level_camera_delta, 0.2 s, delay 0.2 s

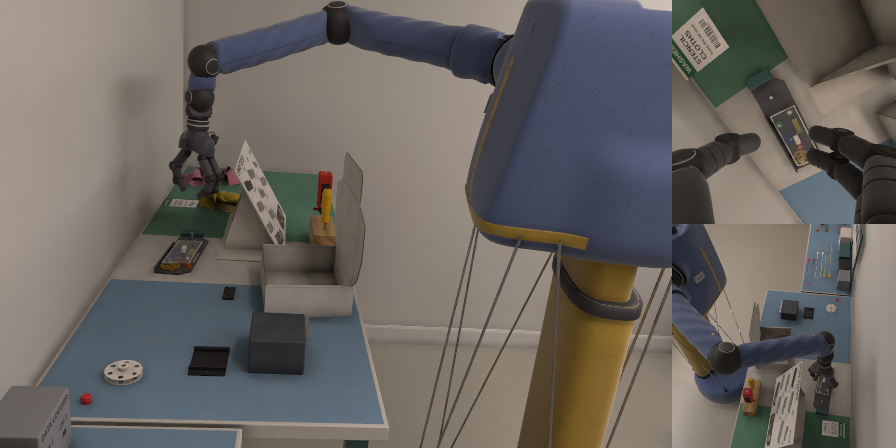R -362 486 1640, -6 100 0, 85 5 -52, 56, tips 0 -40 165, 15 39 167, -15 39 166. Camera 666, 3 32 95, 100 -8 0

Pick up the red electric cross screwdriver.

R528405523505488513501t500500499i500500500m500500500
